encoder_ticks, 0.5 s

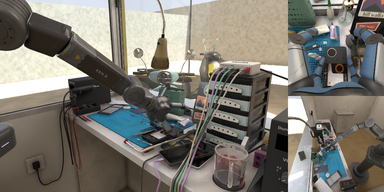R joints 7 58 37 84 -11 1 105, 694 311 55, 57 54 -63, 16 -82 -56, 118, tips 0 -68 147, 68 0 147, -2 65 147, -65 2 147. Camera 641 -450 361, -8 96 -26, 100 7 -3
2129,2705,2474,3004,1927,2061,3244,118,0,-68,147,68,0,147,-2,65,147,-65,2,147

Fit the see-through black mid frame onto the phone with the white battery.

2130,2706,2474,3005,1925,2062,3243,121,0,-69,146,68,0,146,-3,68,146,-71,7,146
